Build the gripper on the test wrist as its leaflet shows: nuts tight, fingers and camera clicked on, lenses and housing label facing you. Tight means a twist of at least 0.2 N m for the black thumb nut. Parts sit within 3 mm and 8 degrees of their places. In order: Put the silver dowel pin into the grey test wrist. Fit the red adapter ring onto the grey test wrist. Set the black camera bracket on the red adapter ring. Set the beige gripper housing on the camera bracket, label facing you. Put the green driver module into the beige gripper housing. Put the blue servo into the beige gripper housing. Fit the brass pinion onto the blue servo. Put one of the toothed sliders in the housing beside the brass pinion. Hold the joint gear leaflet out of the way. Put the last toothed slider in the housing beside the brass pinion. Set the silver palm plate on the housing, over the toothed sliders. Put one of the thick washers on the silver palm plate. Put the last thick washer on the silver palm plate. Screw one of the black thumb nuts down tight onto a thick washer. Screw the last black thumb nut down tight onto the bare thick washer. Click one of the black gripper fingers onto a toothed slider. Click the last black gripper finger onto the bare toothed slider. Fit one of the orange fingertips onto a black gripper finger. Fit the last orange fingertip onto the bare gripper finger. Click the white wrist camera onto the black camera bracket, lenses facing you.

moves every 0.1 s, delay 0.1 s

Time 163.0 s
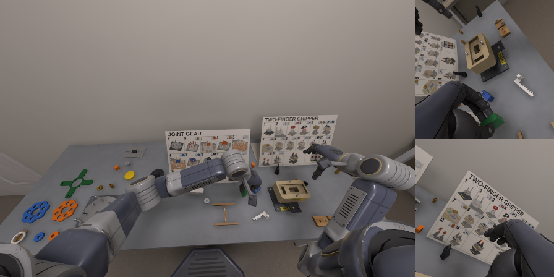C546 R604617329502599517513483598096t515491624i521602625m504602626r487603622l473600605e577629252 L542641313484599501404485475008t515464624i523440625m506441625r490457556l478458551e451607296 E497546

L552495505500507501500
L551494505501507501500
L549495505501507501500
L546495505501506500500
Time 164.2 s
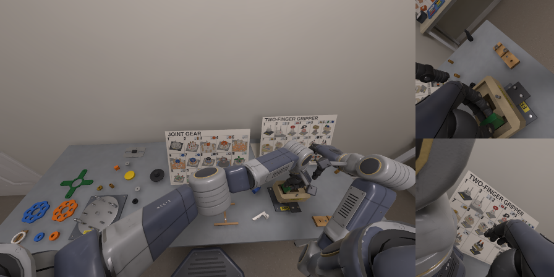C546 R604617329502599517513483598096t515491624i521602625m504602626r487603622l473600605e577629252 L587642317480598505402480496008t515464624i523440625m506441625r490457556l478458551e500581286 E497546

hold
hold
hold
L497499499
hold
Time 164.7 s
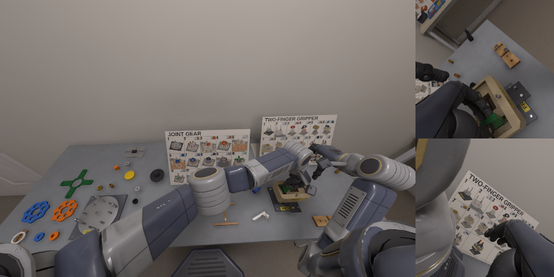C546 R604617329502599517513483598096t515491624i521602625m504602626r487603622l473600605e577629252 L587642317480598506402480496008t514464624i523440625m506441625r490457556l478458551e500581286 E497546

hold
hold
L498500498500501499500
L498501497501502499500
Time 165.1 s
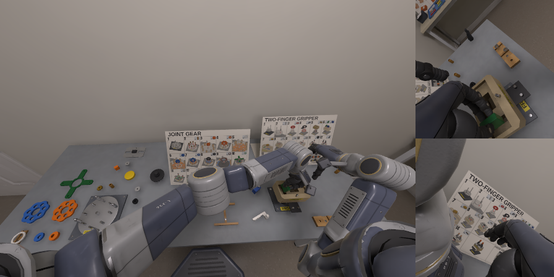C546 R604617329502599517513483598096t515491624i521602625m504602626r487603622l473600605e577629252 L587642317480598506402481496008t514464624i523440625m506441625r490457556l478458551e500581287 E497546

L498502497501502498500
L498502497500502498500
L498503498500502499500
L499502499
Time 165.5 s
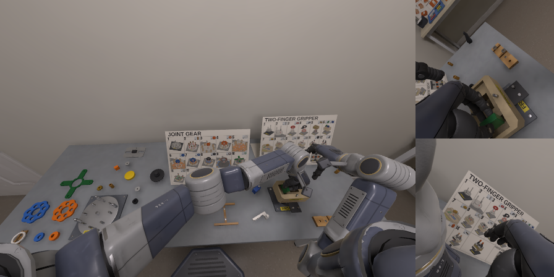C546 R604617329502599517513483598096t515491624i521602625m504602626r487603622l473600605e577629252 L587643317483598507401483499008t514464624i523440625m506441625r490457556l478458551e497584288 E497546

hold
L499499498
L500499497
L501499496500500499500
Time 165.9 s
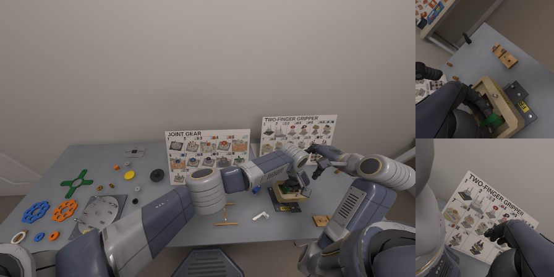C546 R604617329502599517513483598096t515491624i521602625m504602626r487603622l473600605e577629252 L587644317483598507401483500008t514464624i523440625m506441625r490457556l478458551e498584287 E497546

L499499497499500495500
L495500499498500491500e479515514
L493501500497500490500e476517513
L493501500496500490500
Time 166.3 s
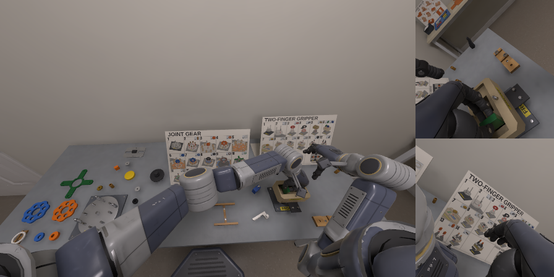C546 R604617329502599517513483598096t515491624i521602625m504602626r487603622l473600605e577629252 L587644316492600505400492500008t514464624i523440625m506441625r490457556l478458551e493587290 E497546

R499499499 L494502500497500491500
L495502500498500494500
L497501500499500497500
hold
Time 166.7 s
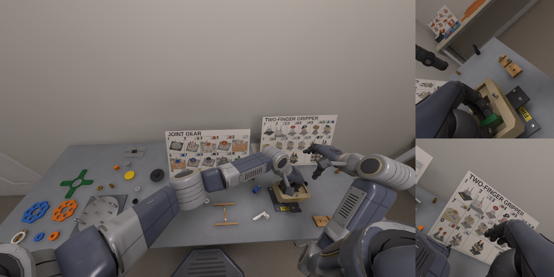C546 R604617329502599517513483598096t515491624i521602625m504602626r487603622l473600605e577629252 L585645317503600501400503500008t514464624i523440625m506441625r490457556l478458551e485594293 E497546

hold
hold
L498501499
L498503498
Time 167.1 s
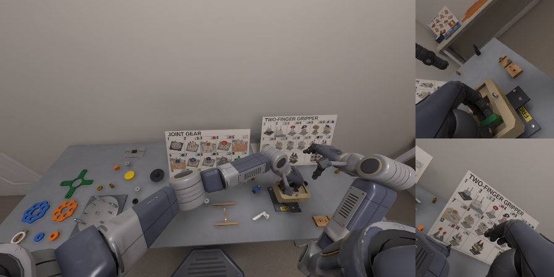C546 R604617329502599517513483598096t515491624i521602625m504602626r487603622l473600605e577629252 L585645317503600501400503500008t514464624i523440625m506441625r490457556l478458551e484595293 E497546

L499503498
L499503499
hold
hold
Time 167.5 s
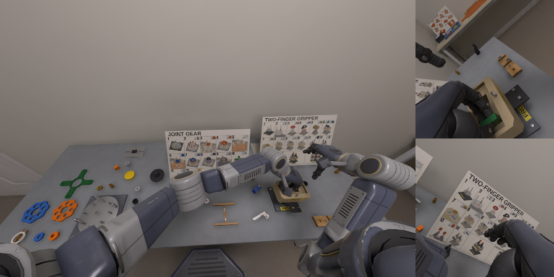C546 R604617329502599517513483598096t515491624i521602625m504602626r487603622l473600605e577629252 L585647317503600501400503500008t514464624i523440625m506441625r490457556l478458551e485595292 E497546

hold
Lt500496499i500502499m500503499
Lt500501500i500501500m500501500
Lt500502500i500498500m500498500
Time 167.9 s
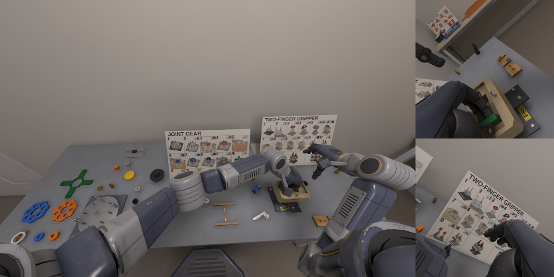C546 R604617329502599517513483598096t515491624i521602625m504602626r487603622l473600605e577629252 L585647317503600501400503500008t514464624i523440625m506441625r490457556l478458551e485595292 E497546

Lt500502500i500497500m500497500
Lt500503500i500496500m500496500
Lt500503500
Li500499500
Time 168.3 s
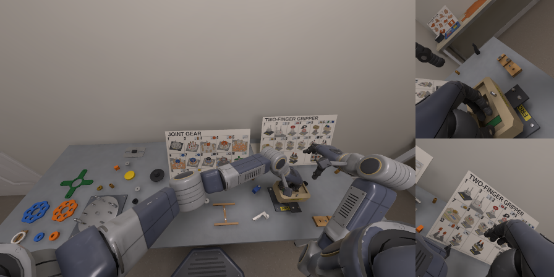C546 R604617329502599517513483598096t515491624i521602625m504602626r487603622l473600605e577629252 L585647317503600501400503500014t514466624i523437625m506438625r490457556l478458551e485595292 E497546

Lt500504500i500501500
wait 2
Lt500504501
hold
Lt500504501
hold
Ri501501500m500501500r500492501l499500500 Lt500504501
Rt500498499i502502499m501502499r500463494l501481505 Lt500505501
Rt500497499i502503499m502504500r502443472l505451495
Ri502504499r503449448l507441469
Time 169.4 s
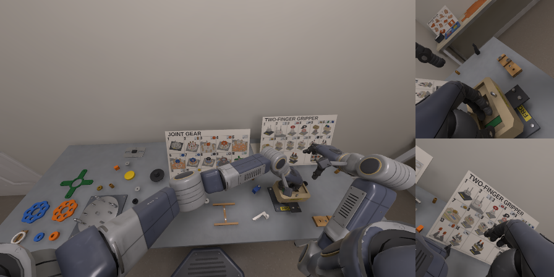C546 R604617329502599517513483598096t515491624i522602625m504603625r487590622l473596607e577629252 L585647317503600501400503500015t514467624i523437625m506437626r490457556l478458551e485595292 E497546

Rr503475454l505461452
Rr501494472l503487463
Rr500500492l500500484 Lt500506502
Rr500500497l500502495
